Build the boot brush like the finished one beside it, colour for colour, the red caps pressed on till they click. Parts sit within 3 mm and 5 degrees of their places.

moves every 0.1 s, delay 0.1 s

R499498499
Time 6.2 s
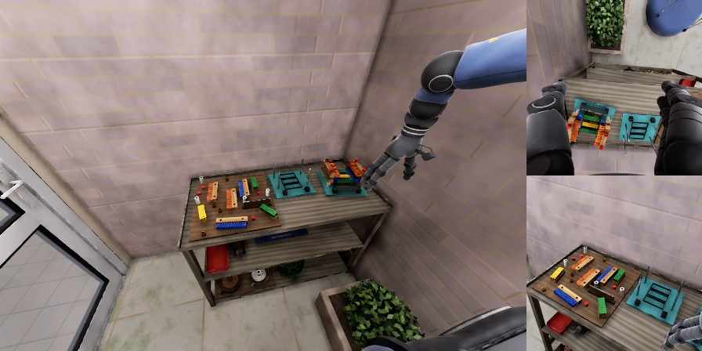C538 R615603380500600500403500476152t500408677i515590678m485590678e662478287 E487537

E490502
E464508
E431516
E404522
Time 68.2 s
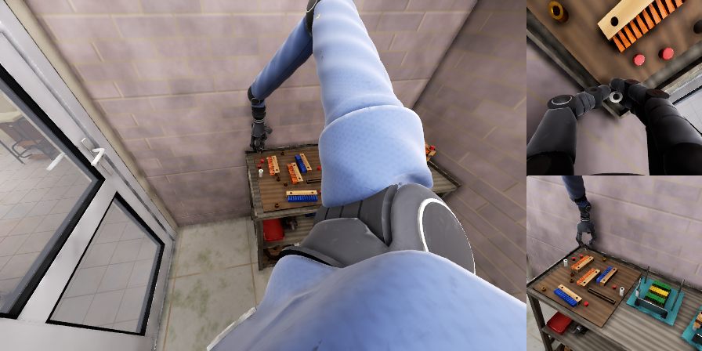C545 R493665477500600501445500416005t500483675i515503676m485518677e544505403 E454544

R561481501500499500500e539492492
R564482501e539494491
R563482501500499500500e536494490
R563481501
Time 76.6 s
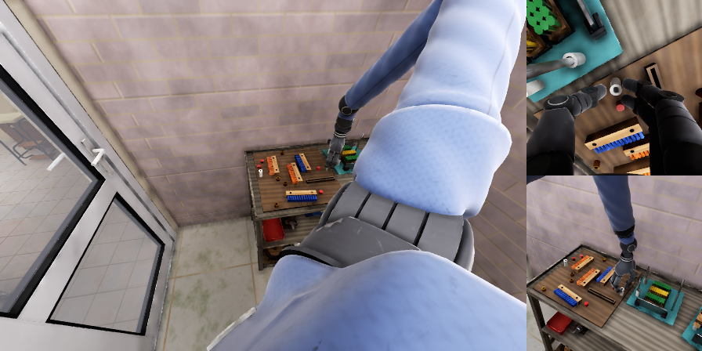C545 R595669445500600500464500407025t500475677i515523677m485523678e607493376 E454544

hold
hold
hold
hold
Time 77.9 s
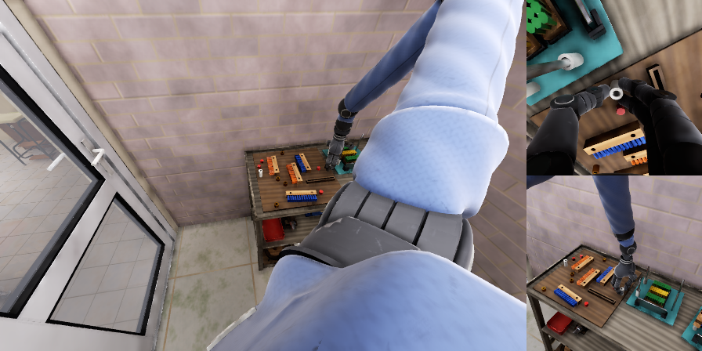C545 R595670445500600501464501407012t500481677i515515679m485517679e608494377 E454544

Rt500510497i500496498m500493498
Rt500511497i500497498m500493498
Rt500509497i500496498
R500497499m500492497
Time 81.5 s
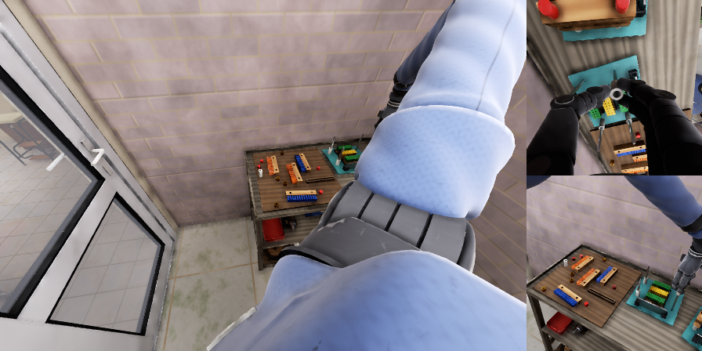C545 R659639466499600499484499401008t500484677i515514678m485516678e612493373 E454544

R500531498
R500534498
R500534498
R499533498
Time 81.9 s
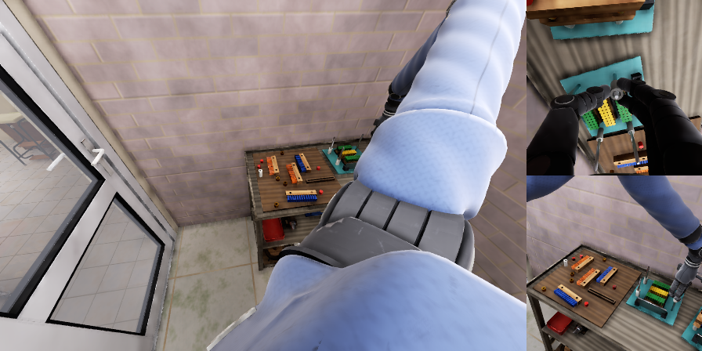C545 R659654466499600499484499401008t500484677i515514678m485516678e615505377 E454544

R499530498
R500525498
R500517498
R499509499
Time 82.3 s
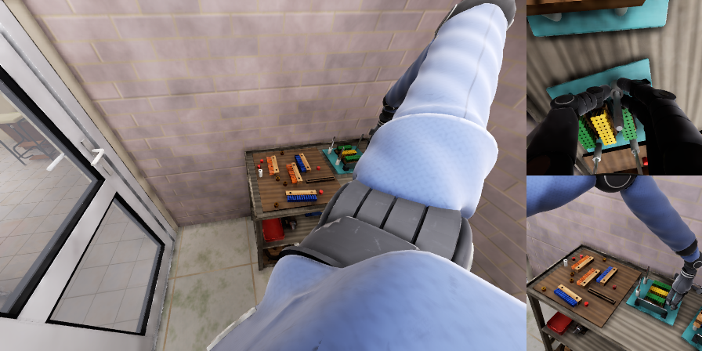C545 R659667466499600499484499401008t500484677i515514678m485516678e616513379 E454544

R499503498
hold
hold
hold
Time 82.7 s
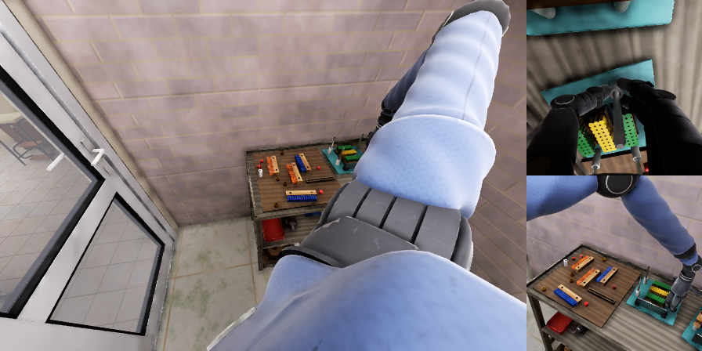C545 R659669466499600499484499401008t500484677i515514678m485516678e617514379 E454544

Rt500505498i500496499m500495499
R500498499t500499500i500499500m500499500
Rt500498500i500502500m500502500
R499496498t500497500i500503500m500503500
R499489498t500497500i500504500m500504500
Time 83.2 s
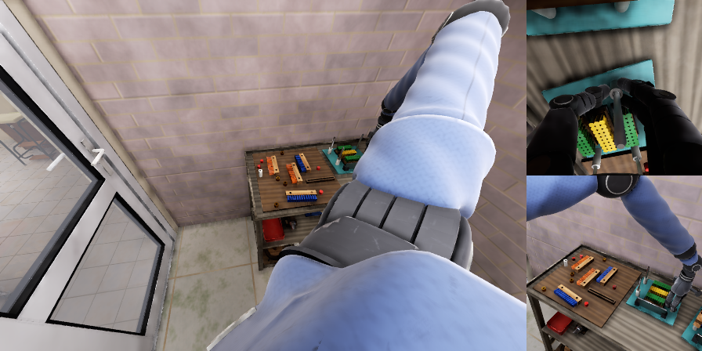C545 R659669466499600499484499401013t500481677i515515678m485518679e617514379 E454544

R500479499t500493500i500509500m500507500
R500463499t500495500m500505500
R499449499i500505500
R496439498
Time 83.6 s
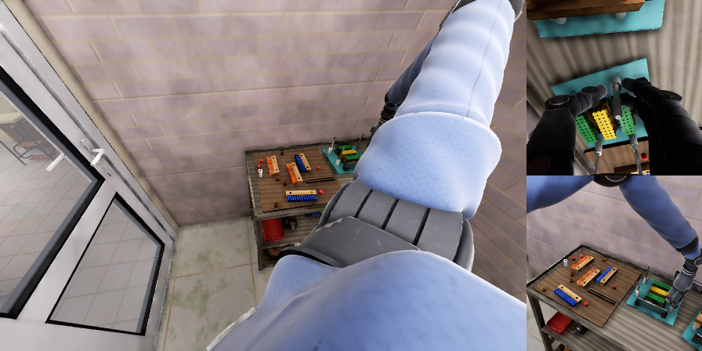C545 R659655466499600500484500401025t500476677i515523678m485523679e614503376 E454544

R490440497e485468494
R468461493
R447485489
R436499486
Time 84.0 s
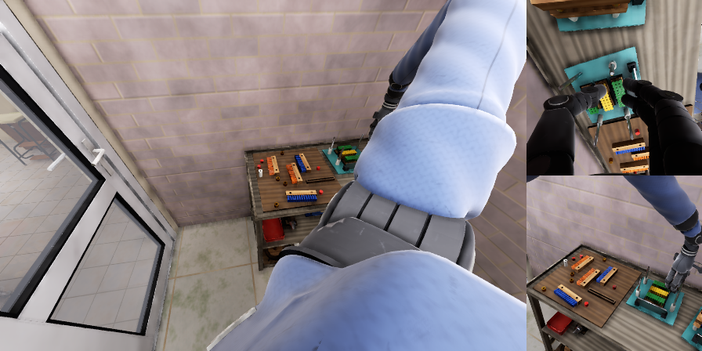C545 R649639464499600500484500401025t500475677i515523678m485524679e609490373 E454544

R435500486500500500500
R434499485
R436499485500499500500
R436502485
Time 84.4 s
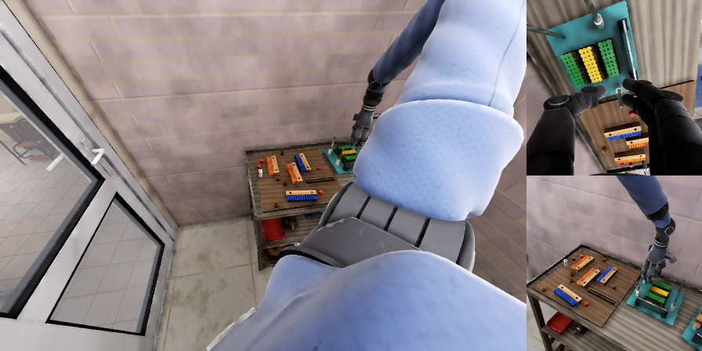C545 R621639458500600500484500401025t500475677i515523678m485524679e603479370 E454544

R436505486
R436508487e487502510
R436509487e487503511
R436510486e487506512
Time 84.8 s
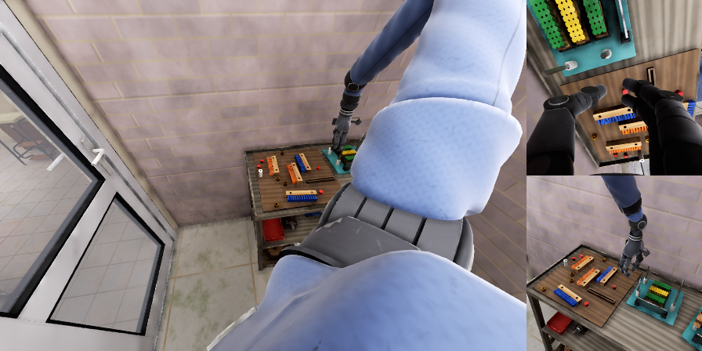C545 R590643452500600500485500401025t500475677i515523678m485524679e595475372 E454544

R437510486e488508513
R437510486e486509515
R436509486501499501500e485510516
R436510486e483511517
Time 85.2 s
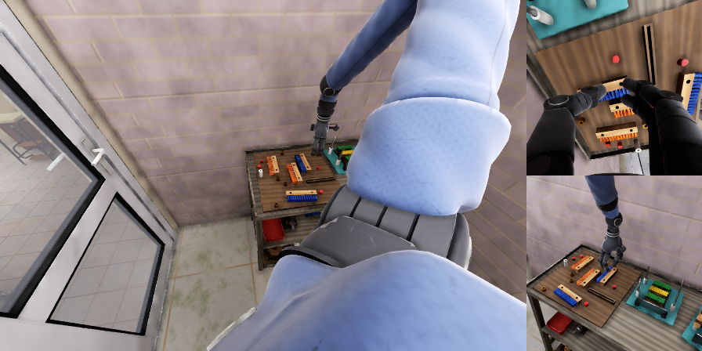C545 R567648447500600500485500401025t500475677i515523678m485524679e590475375 E454544

R436510486
R437510486500500500500
R436510486e472514521
R436509487e468513521
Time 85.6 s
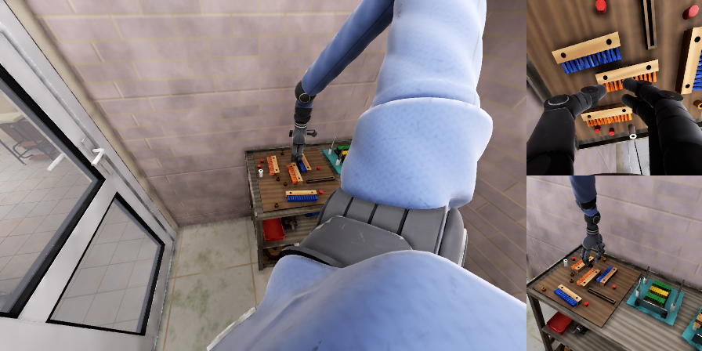C545 R536654441500600501486501401025t500475677i515523678m485524679e577480384 E454544

R436509486e466514520
R437509487e464514519
R440509487e463514517
R449507489e473516515
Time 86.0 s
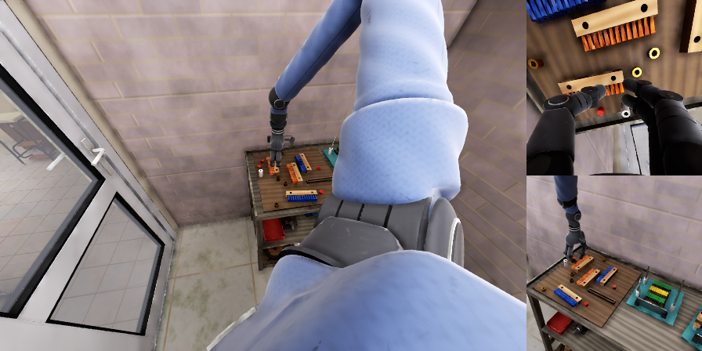C545 R509659435501600501486501401025t500475677i515523678m485524679e561483391 E454544

R458506490e490522515
R472503493e497519512
R484502496
R492500498
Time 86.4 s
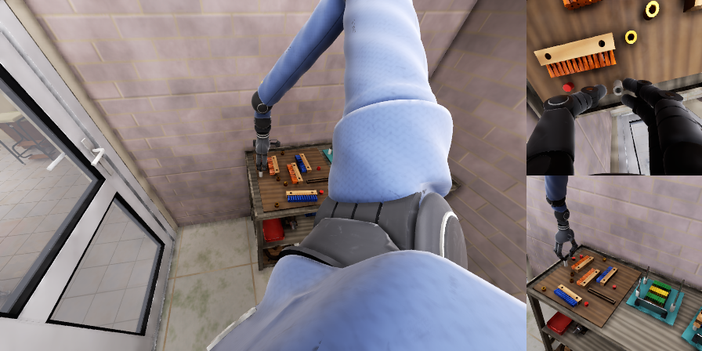C545 R496661432500600500486500401025t500475677i515523678m485524679e556489395 E454544

hold
hold
hold
hold
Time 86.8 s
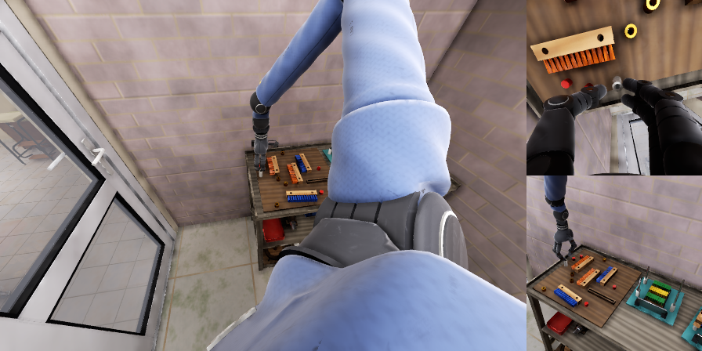C545 R495661433500600500486500401025t500475677i515523678m485524679e556489395 E454544

hold
R501498499
hold
hold
hold
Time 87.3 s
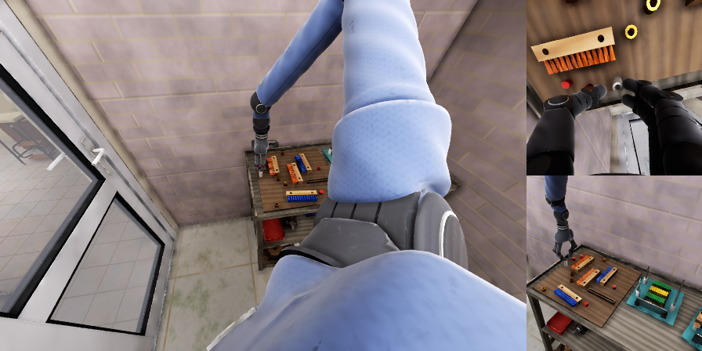C545 R495661433500600500486500401025t500475677i515523678m485524679e556489395 E454544

R499504497
R497511496
R497516496
R499516498
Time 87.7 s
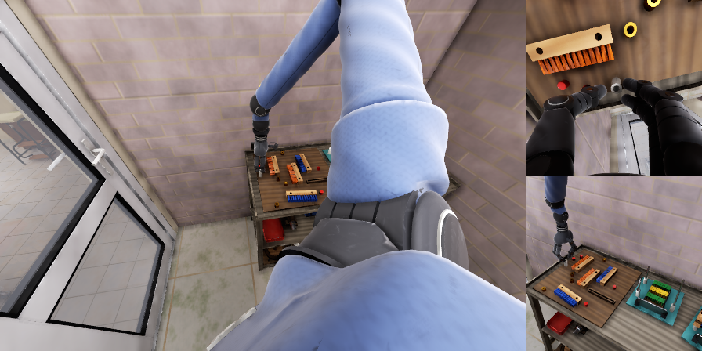C545 R495665432500600500486500401025t500475677i515523678m485524679e555491396 E454544

R500513498
R500509498
R500504498
hold
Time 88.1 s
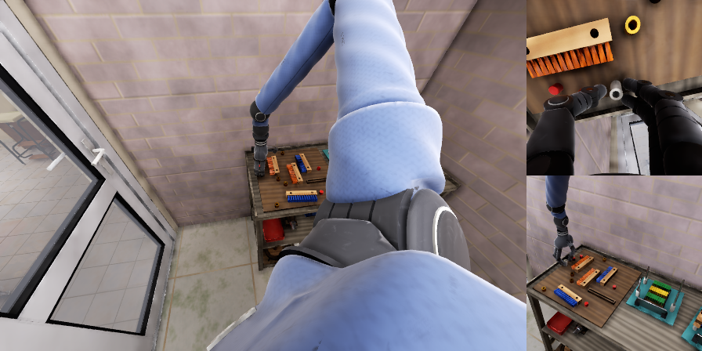C545 R495671432500600500486500401025t500475677i515523678m485524679e553495398 E454544

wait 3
Rt500506500i500494500m500494500
hold
Ri500494500m500494500
Rt500506500i500494500m500493500
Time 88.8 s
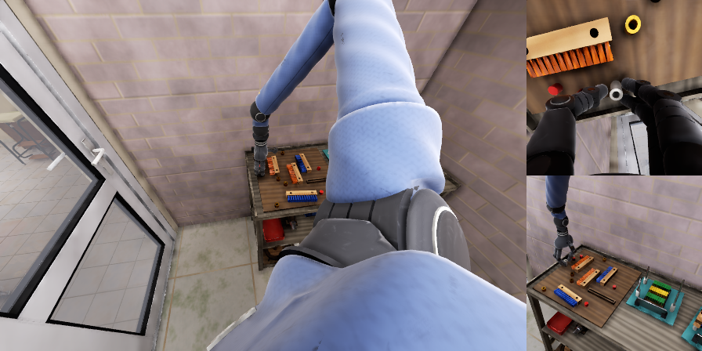C545 R495671432500600500486500401018t500479677i515520679m485520679e553495399 E454544

Rt500506500i500494500m500493500
Rt500501500i500494500m500499499
Ri500494499
Rt500505498i500498499m500494498
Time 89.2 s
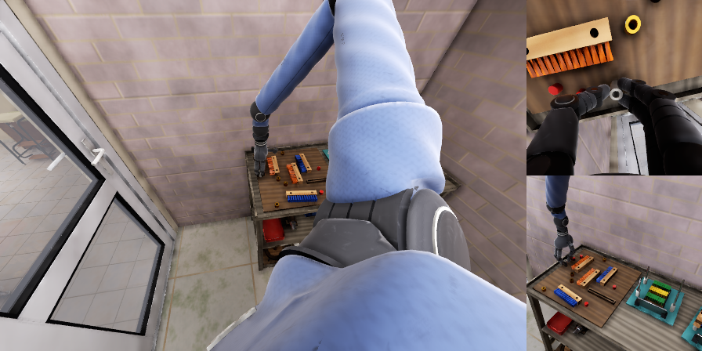C545 R495671432499600500486500401011t500482678i515514679m485517680e553495399 E454544

Rt500510496i500497498m500491497
Rt500511496i500497498m500490498
Ri500496498
Ri500495498m500491497
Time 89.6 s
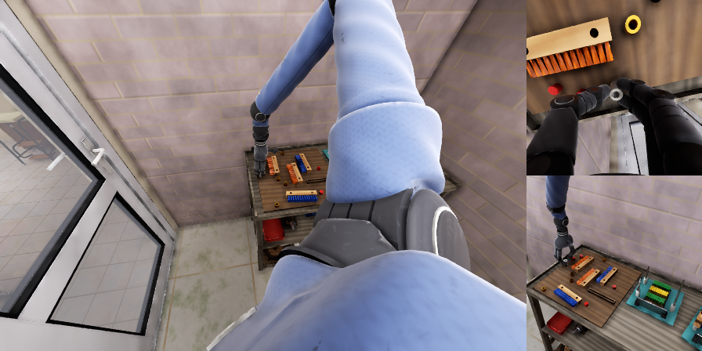C545 R495671432500600500486500401009t500483677i515513678m485517679e553495399 E454544

R500494499
R501486499m500490496
R510478502
R526474507
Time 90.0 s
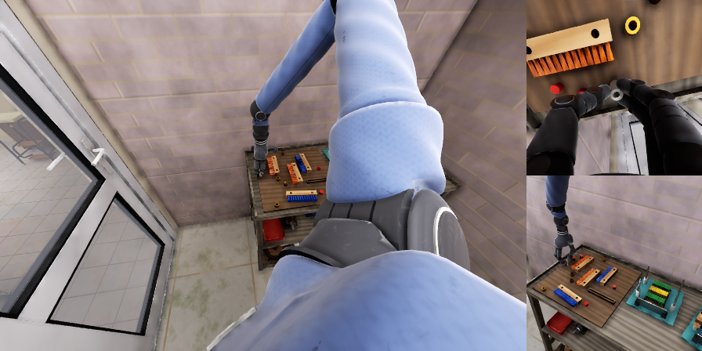C545 R495667432499600500486500401009t500483677i515513678m485516679e556492396 E454544

R541476513e534489487
R552481518t500510497e537493487
R558485521500500500500t500511496i500494497m500489496e537495487
R559487521i500493497e534497488
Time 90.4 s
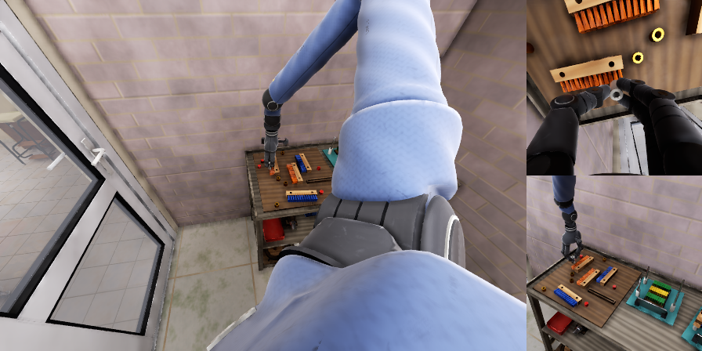C545 R511659438499600501486500401008t500483677i515513678m485516679e569488392 E454544

R559487520e530498488
R559486520e527499489
R559486520e523499490
R559487521e519499491
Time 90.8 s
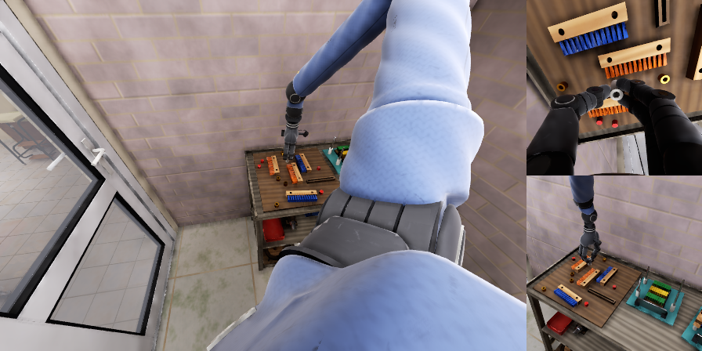C545 R536654447498600500486500401008t500484677i515512678m485516679e583485385 E454544

R559487521500501499500e516501492
R559487520e515502494
R559487520e513503496
R559487521e511505497
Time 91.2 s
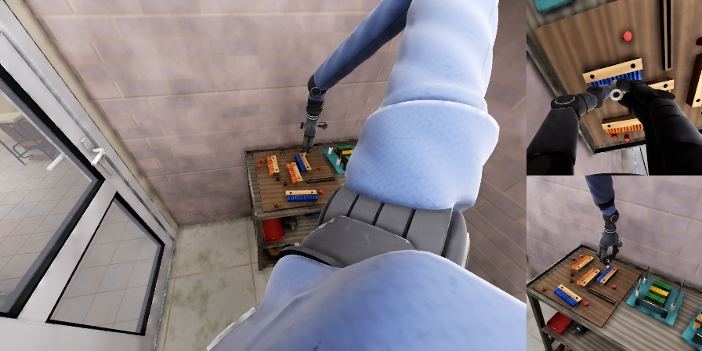C545 R561649457499600500485500401008t500484677i515512678m485516679e592484380 E454544

R559487521e510508499
R559487520e509509501
R559486520e508511503
R560486521e508514504
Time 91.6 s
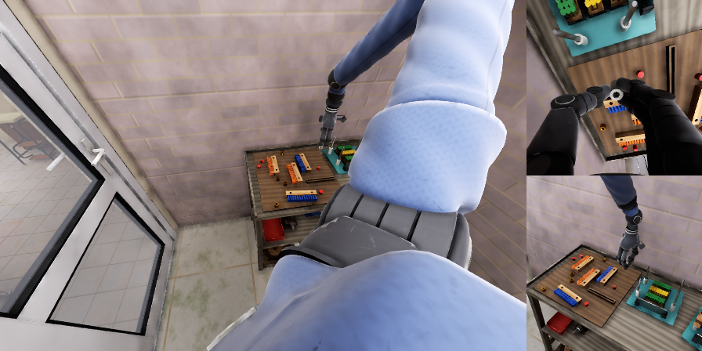C545 R586644467499600500485500401008t500484677i515512678m485516679e597484377 E454544

R558487521501501500500e507518507
R559489521
R560490520
R560490520
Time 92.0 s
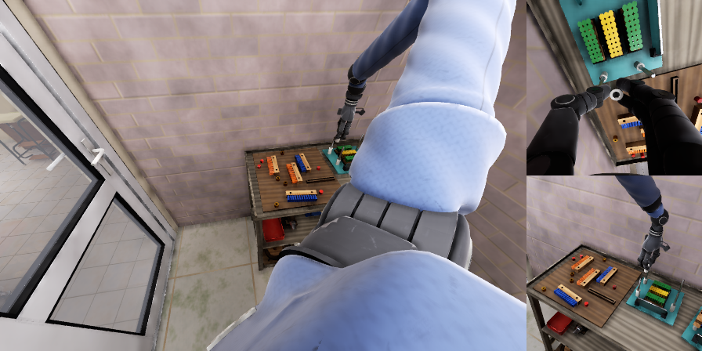C545 R612639477498600500484500401008t500484677i515512678m485516679e600488378 E454544

R559491520
R557491520
R552491518
R545492515
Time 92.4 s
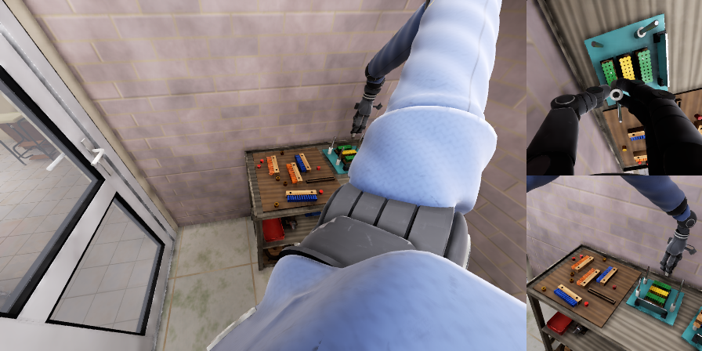C545 R640635487498600500484500401008t500484677i515512678m485516679e604501383 E454544

R532494510
R520496505
R510497502
hold
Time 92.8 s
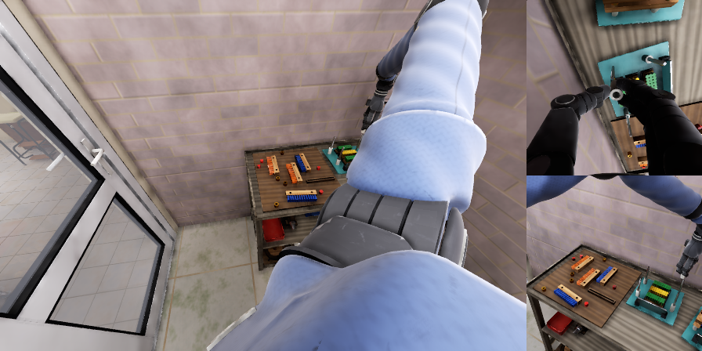C545 R652634491498600500484500401008t500484677i515512678m485516679e605508385 E454544

R500498498
hold
hold
hold
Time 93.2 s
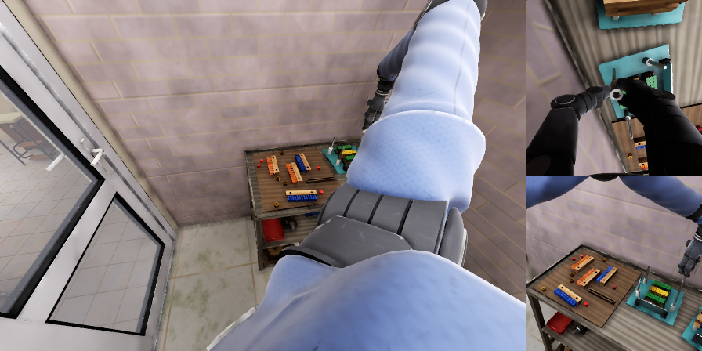C545 R653634492499600501484501401008t500484677i515512678m485516679e605508385 E454544

Ri500494498
hold
hold
R501500500499501501500
R502503502499501502500
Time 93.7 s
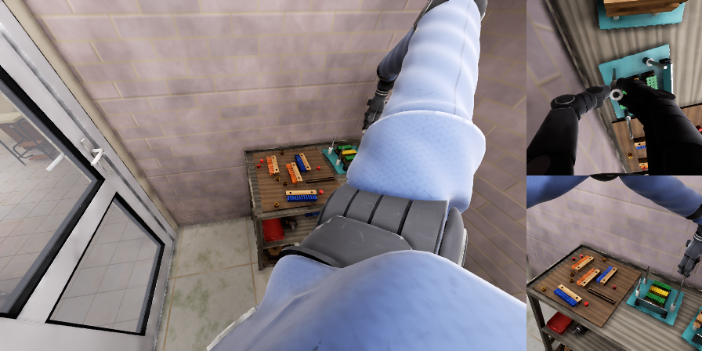C545 R653634492499600501484500401008t500484677i515512678m485516679e605508385 E454544

R502506500499500502500
R501505499
R500505498
R499509497
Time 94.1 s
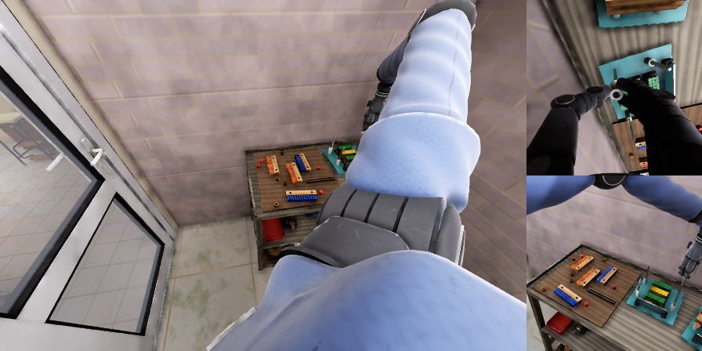C545 R654637493497600499484499401008t500484677i515512678m485516679e605514387 E454544

R499517497
R499526497
R499532498
R499533498
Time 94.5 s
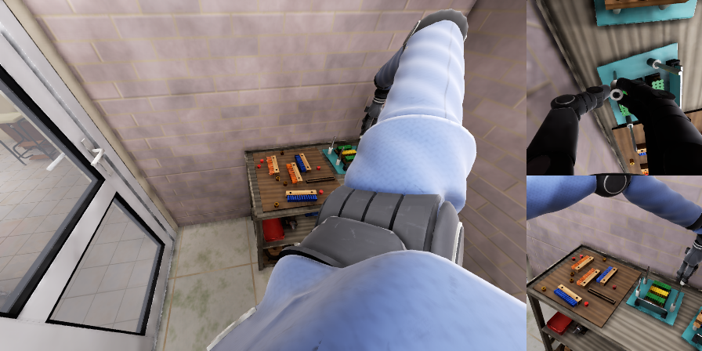C545 R654648493497600499484498401008t500484677i515512678m485516679e606521389 E454544

R499533497
R499532497
R500530497
R499525497
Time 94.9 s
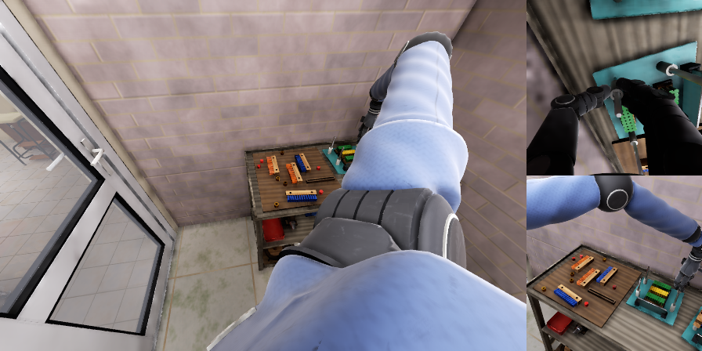C545 R654662493497600499484498401008t500484677i515512678m485516679e606529390 E454544

R499517497
R499508497
R499501497
hold
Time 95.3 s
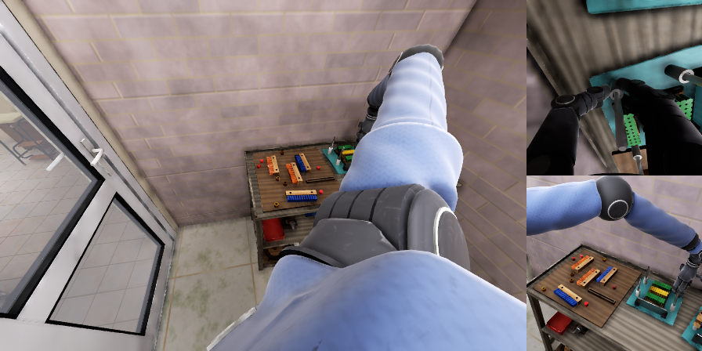C545 R654669493497600499484498401008t500484677i515512678m485517679e607535391 E454544

R498498497501500500500
hold
hold
hold
hold
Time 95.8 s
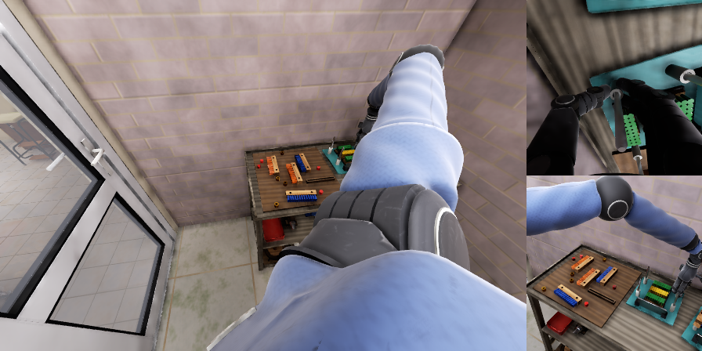C545 R654669493497600500484499401008t500484677i515513678m485517679e607535391 E454544

R499497497t500506498i500497499m500494498
Rt500499500i500499500m500499500
Rt500498500i500502500m500501500
R499495496t500497500i500503500m500503500
R499489497t500497500i500504500m500504500
R498480497t500493500i500509500m500507499
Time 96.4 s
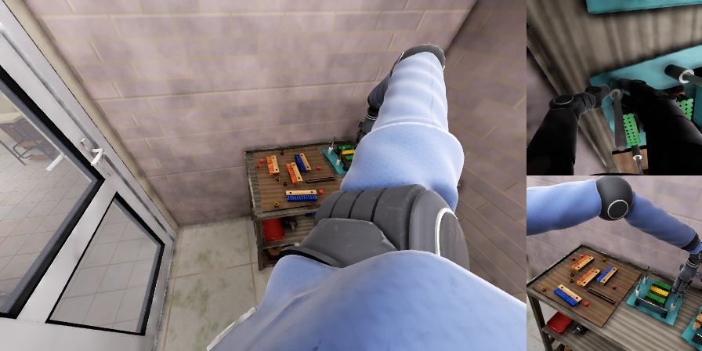C545 R654668493497600500484499401014t500481677i515515678m485520679e607534391 E454544

R497468497t500486500i500517500m500514499
R498459497t500479500i500522500m500519499
R497452497t500480499i500522500m500519499
R497448497
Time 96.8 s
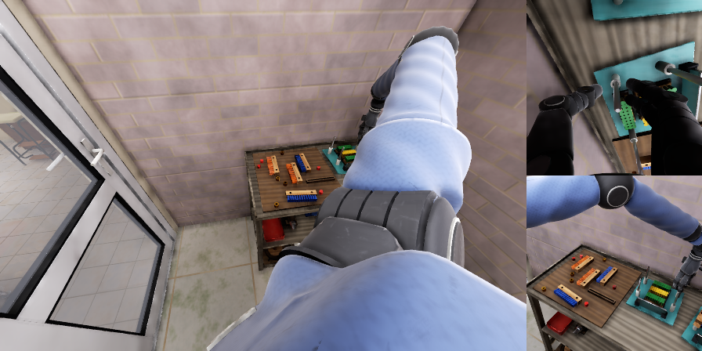C545 R654655493497600500484500401046t500465677i515532678m485534679e607526389 E454544

R494451494
R484467485500499499500
R475487476
R470495471499499499500e495474492
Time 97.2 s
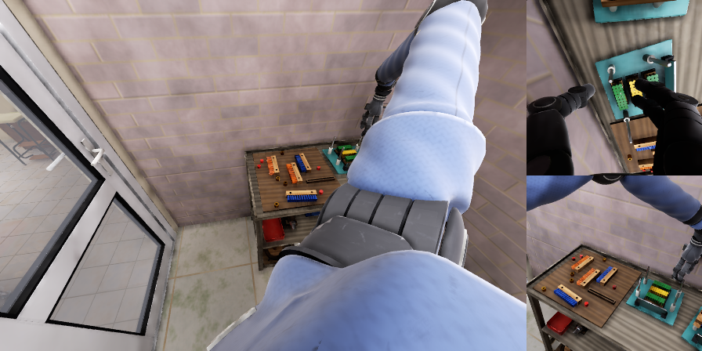C545 R650639489497600501484500401065t500455676i515543678m485543678e606510385 E454544

R464497466e494471490
R457497459499498500500
R452497454500497500500
R451497453500497500500
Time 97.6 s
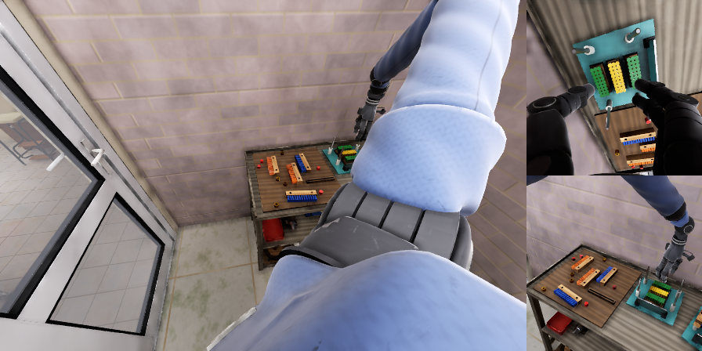C545 R631639471499600501487501401066t500455676i515543678m485543678e605488374 E454544

R452497455499497500500
R452499455499497500500
R453503456499497500500
R453507455499497500500e494487493
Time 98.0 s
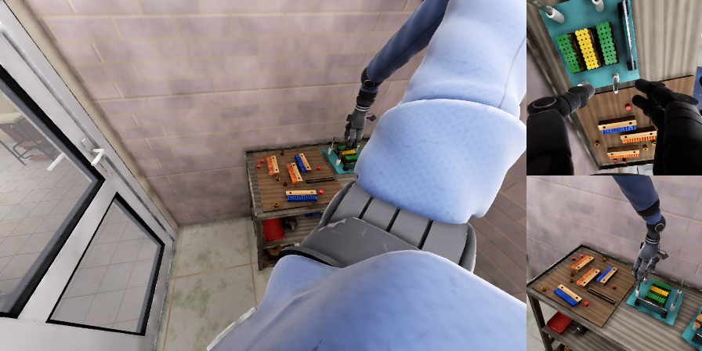C545 R613639455500600501491501400066t500455676i515543678m485543678e604477368 E454544

R454511456499496500500e494492497
R453513455499496500500e496496499
R453514455499497501500e498499501
R455514456500497501500e498501503
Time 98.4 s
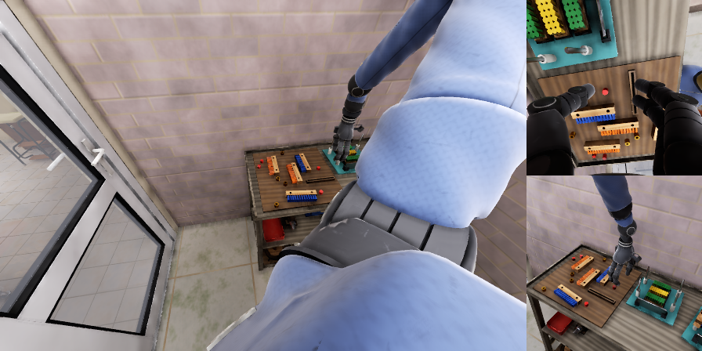C545 R591645434500600501496501400066t500455676i515543678m485544678e601470364 E454544

R454515457500497501500e498504505
R454515456499497500500
R454514456499497500500
R453514455500497501500e497510511
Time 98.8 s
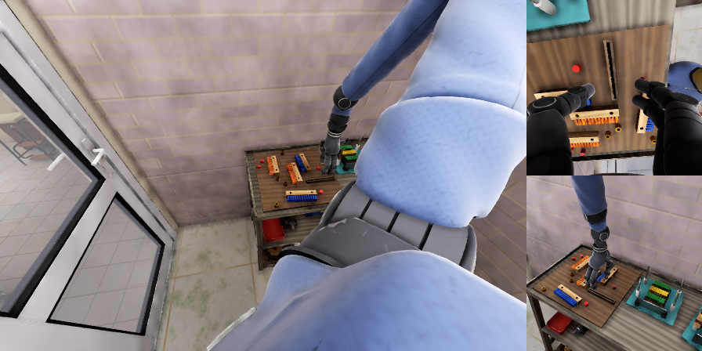C545 R574652418501600501500501400066t500455676i515543678m485544678e599470365 E454544

R455514457500498501500e496513514
R457513459499498501500e495515516
R462512464
R469510469500499500500
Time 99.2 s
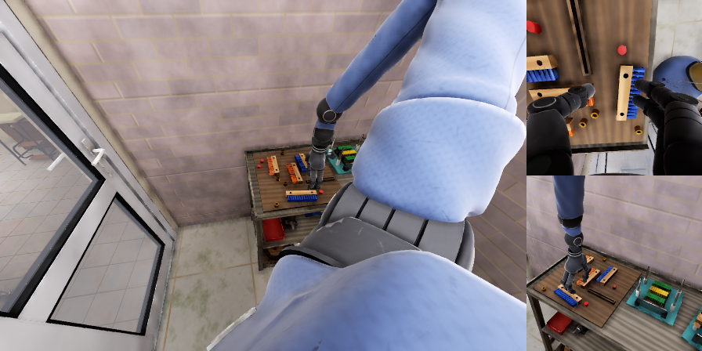C545 R555658400500600501503501400066t500455676i515543678m485544678e596473370 E454544

R478506479500499500500
R487503486
R494500493
R498499496
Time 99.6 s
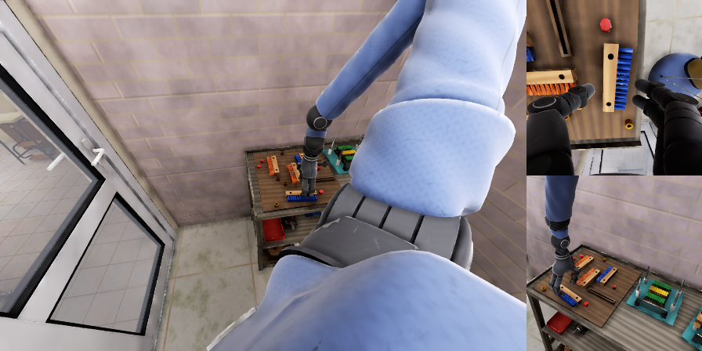C545 R547661392500600501504501400066t500455676i515543678m485544678e595478374 E454544

hold
hold
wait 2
R501508498e502510507
R501517498500500501500e504520512
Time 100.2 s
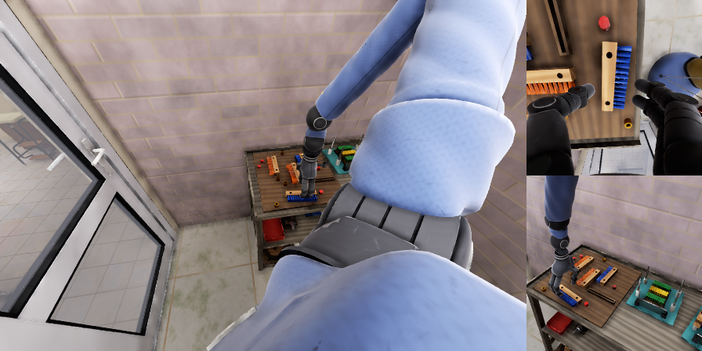C545 R547662392500600500504500400066t500455676i515543678m485544678e595479375 E454544

R501525499e506527515
R501526499
R500521498
R500512498
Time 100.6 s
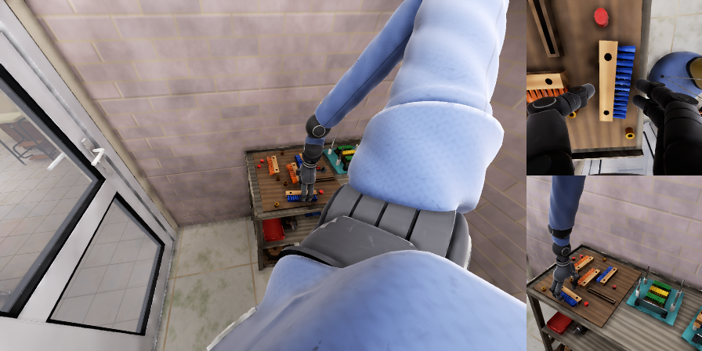C545 R547671392499600500504500400066t500455676i515543678m485544678e596487380 E454544

R500505499
hold
hold
hold
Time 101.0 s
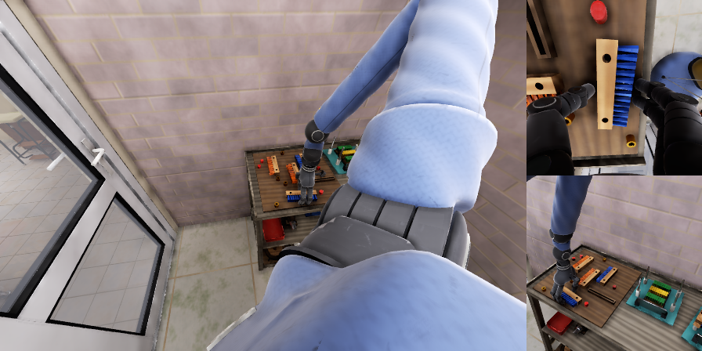C545 R547675392499600500504500400066t500455676i515543678m485544678e597491382 E454544

hold
Rt500504500i500496500m500496500
Rt500505500i500495500m500495500
Ri500495500
Rt500505500i500495500m500495500
Rt500505500i500495500m500495500
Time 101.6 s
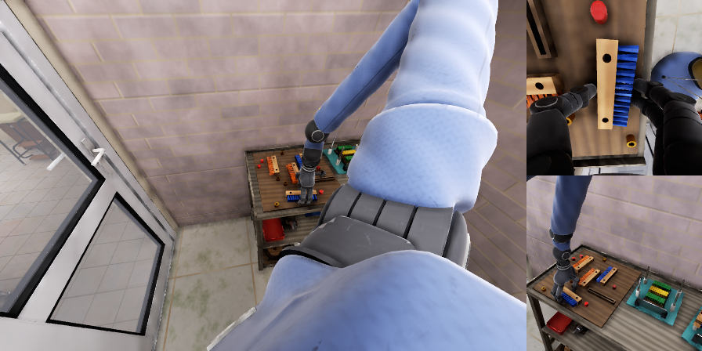C545 R547675392499600500504500400058t500459676i515540678m485540678e597491382 E454544

Ri500495500m500495500
Rt500501500i500499500m500499500
Rt500506499i500496499m500496499
Rt500511497i500492498m500493498
Rt500515497i500489498m500490498
Rt500514497i500490498
Rt500514497i500489498m500489498
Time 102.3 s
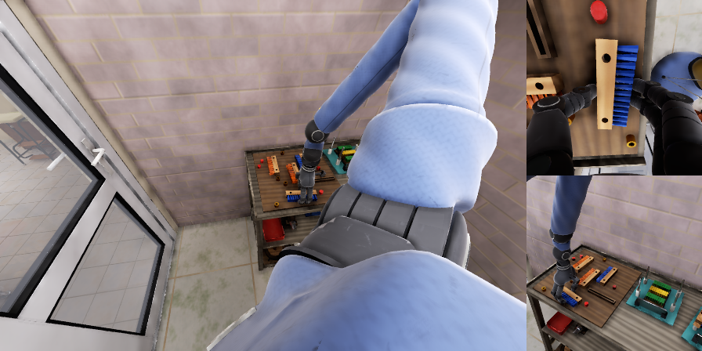C545 R547675392499600500504500400051t500463676i515536678m485536678e597491382 E454544

R500497498
R500489499
R503480502501499500500
R513475515501493500500
R526474529500487500500e497473484
